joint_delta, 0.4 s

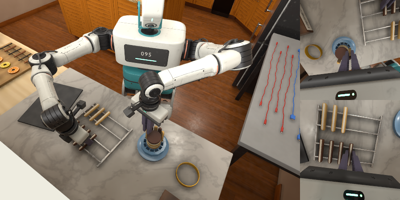R joints 94 33 -88 75 -76 99 -109, 509 -186 906, -18 10 -98, 46 89 0, 14. L joints 126 18 -113 89 -56 82 31, 454 62 992, 0 0 -100, -52 -86 0, 9. Torso joints 287. Base. Camera 812 98 1618, -63 -6 -77, -15 99 5

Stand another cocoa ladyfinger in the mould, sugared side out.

R500500500500500500500495 L499501500502499498500508 B500500500
